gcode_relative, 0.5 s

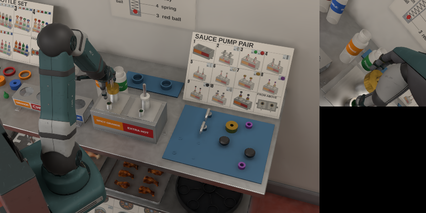R 405 326 175, 0 0 -100, 75 66 1, 64, tips 15 9 125, 21 86 125, 5 90 125. Base. Camera -166 -826 1350, 41 57 -71, 80 -61 -3

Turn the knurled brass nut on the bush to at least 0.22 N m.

G91 G1 X34.8 Y5.6 Z-0.2 A0.2 B0.1 C-2.2 S61.3
M100 (index) 0.0 -1.0 -0.1
